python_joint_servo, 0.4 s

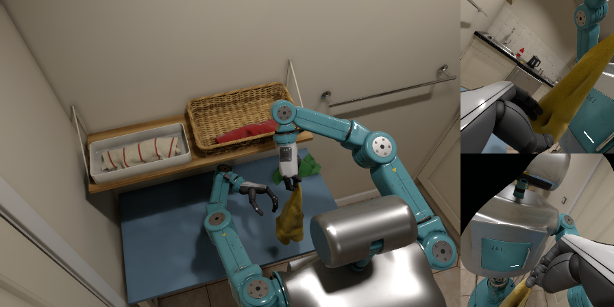R joints 122 -6 -87 53 155 -114 -64, 330 31 512, -17 -29 -94, -86 52 0, 0, tips 9 49 121, 19 34 118, 2 55 129. L joints 72 12 -80 32 148 -114 -26, 400 88 255, -99 -7 -14, -7 100 0, 36, tips 15 -22 124, 21 -72 125, 4 -72 125. Torso joints 352. Base. Camera -164 346 1386, 60 -14 -79, -27 -96 -3
right.servo_j([2.133, -0.108, -1.520, 0.933, 2.704, -1.998, -1.110])
right.gripper.move(0.000)
right.move_thumb(0.009, 0.049, 0.121)
right.move_index(0.019, 0.034, 0.118)
right.move_middle(0.002, 0.055, 0.129)
left.servo_j([1.251, 0.208, -1.395, 0.567, 2.584, -1.995, -0.459])
left.gripper.move(0.036)
left.move_thumb(0.015, -0.022, 0.124)
left.move_index(0.021, -0.072, 0.125)
left.move_middle(0.004, -0.072, 0.125)
torso.move(0.352)
base.move(0.000, 0.000, 0.000)

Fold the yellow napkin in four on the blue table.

right.move_thumb(0.020, 0.079, 0.103)
right.move_index(0.018, 0.023, 0.112)
right.move_middle(0.006, 0.034, 0.117)
left.servo_j([1.226, 0.255, -1.386, 0.689, 2.584, -1.928, -0.428])
